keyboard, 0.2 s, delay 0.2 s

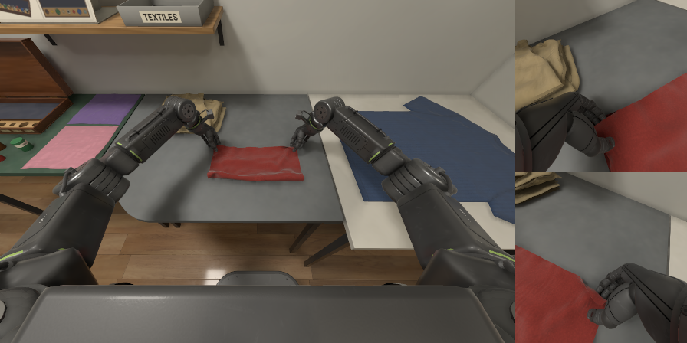R 144 504 475, -35 85 -39, 0 42 91, 27, tips 12 20 104, 17 59 106, 3 59 105, -11 60 102, -23 61 92. L -163 504 478, 34 85 -40, 0 -42 -91, 27, tips 13 -20 104, 18 -59 106, 4 -59 106, -11 -60 102, -23 -61 92. Base. Head 0 54. Camera 531, 0 82 58, 100 0 0

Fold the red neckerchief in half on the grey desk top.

R> d2 r6 w8 z3 L> a3 r5 w9 z3
